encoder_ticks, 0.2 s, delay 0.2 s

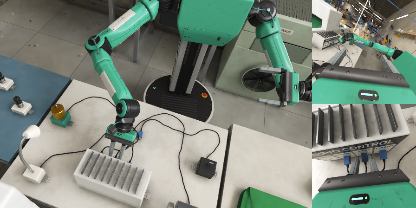R joints 65 42 -65 80 -139 67 51, 803 -345 72, 61 -14 -78, -21 -98 0, 29. L joints 49 30 -13 98 -61 80 -21, 587 150 374, -6 -100 -8, -94 3 35, 110. Torso joints 586. Camera 1196 -248 993, -59 4 -80, -9 99 11
2783,2528,1305,2963,465,2809,2631,29,2606,2391,1895,3161,1354,2959,1815,110,586

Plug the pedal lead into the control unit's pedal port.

2754,2593,1311,3162,452,2884,2704,29,2606,2391,1895,3160,1354,2960,1814,110,587
